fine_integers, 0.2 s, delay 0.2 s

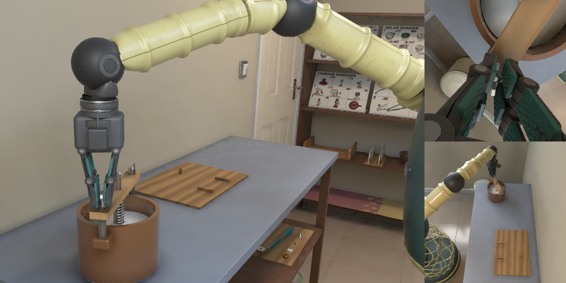R 744 379 203, 0 0 -100, -88 -48 0, 10. Base. Camera 338 980 484, 31 -92 -24, -94 -33 4
74405,37894,20306,27033,-15986,-54,967,0,0,0

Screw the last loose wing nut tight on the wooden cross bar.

74358,37810,20277,26799,-16413,77,838,-1,3,-2
